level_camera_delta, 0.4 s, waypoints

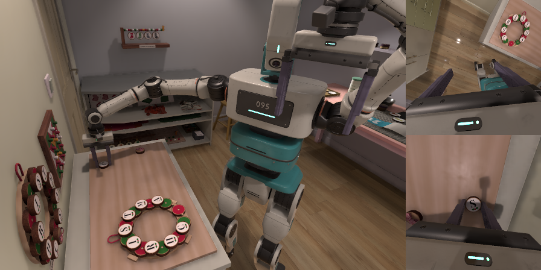R -464 716 946, 0 100 0, -94 0 -35, 47. L 238 209 456, 0 100 0, -82 0 57, 128. Base. Camera 745, 2 49 87, 100 -4 0

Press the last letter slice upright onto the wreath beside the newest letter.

R512461491500512500490 B500500500
